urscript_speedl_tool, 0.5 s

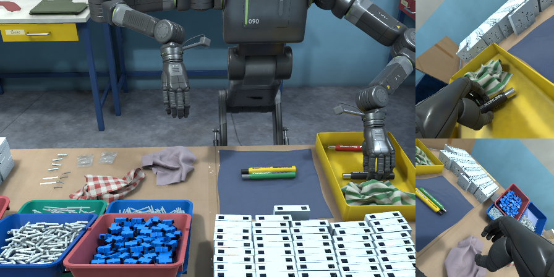R -81 615 1137, 0 100 0, 18 0 -98, 40, tips 15 20 125, 21 74 125, 4 75 125, -12 75 122, -27 77 109. L 467 785 1041, 0 99 -10, -2 10 99, 23, tips 15 -28 124, 21 -65 126, 4 -66 126, -12 -66 122, -27 -70 110. Base. Camera 808, -1 53 85, 100 1 0

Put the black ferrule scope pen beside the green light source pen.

speedl(in_tool([0.000, 0.000, 0.000, 0.00, 0.00, 0.00]), a=5) # right
rq_move(149) # right
set_thumb([0.000, 0.000, 0.000]) # right
set_index([0.000, 0.000, 0.000]) # right
set_middle([0.000, 0.000, 0.000]) # right
set_ring([0.000, 0.000, 0.000]) # right
set_little([0.000, 0.000, 0.000]) # right
speedl(in_tool([0.000, 0.000, 0.000, 0.00, 0.00, 0.00]), a=5) # left
rq_move(244) # left
set_thumb([0.002, -0.026, -0.007]) # left
set_index([0.000, 0.016, -0.005]) # left
set_middle([0.000, 0.009, -0.003]) # left
set_ring([0.000, 0.012, 0.000]) # left
set_little([0.000, 0.022, 0.000]) # left
set_base([0.000, 0.000, 0.000])
